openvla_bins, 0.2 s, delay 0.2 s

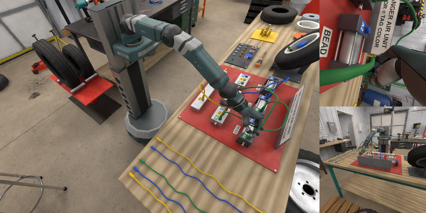R 424 128 651, 5 100 4, 100 -5 -4, 0, tips 8 37 124, 23 54 125, 6 44 122. Base. Camera 1570, -8 -62 -78

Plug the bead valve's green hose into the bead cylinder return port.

127 123 122 128 128 128 0 127 126 129 128 128 128 128 129 129 128 128 128
